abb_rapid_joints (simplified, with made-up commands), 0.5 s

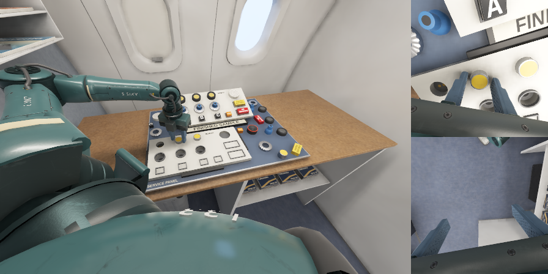R joints 101 108 -78 129 -79 109 -125, 243 -440 202, 1 0 -100, 54 84 0, 110. L joints 110 82 -121 118 -93 79 55, 359 377 60, -1 -1 -100, 33 -95 0, 41. Torso joints 363. Base. Head 36 45. Camera 96 47 473, 58 41 -71, 58 -81 0
T_ROB_R: MoveAbsJ [100.9,108.2,-78.2,129.1,-78.6,108.7,-124.9], v10, fine, tool0;
T_ROB_R: g_MoveTo 110.0;
T_ROB_L: MoveAbsJ [109.8,81.9,-121.2,118.1,-92.5,78.6,54.6], v10, fine, tool0;
T_ROB_L: g_MoveTo 41.0;
Set_torso [362.8];
Set_base [0.0,0.0,0.0];
Set_head [35.6,45.0];

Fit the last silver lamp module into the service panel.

T_ROB_R: MoveAbsJ [100.9,108.1,-78.0,129.0,-78.5,108.9,-124.9], v10, fine, tool0;
T_ROB_L: MoveAbsJ [112.5,68.0,-118.5,116.7,-85.5,79.5,63.3], v200, fine, tool0;
T_ROB_L: g_MoveTo 44.4;
Set_torso [361.4];
Set_base [-0.1,-0.2,0.0];
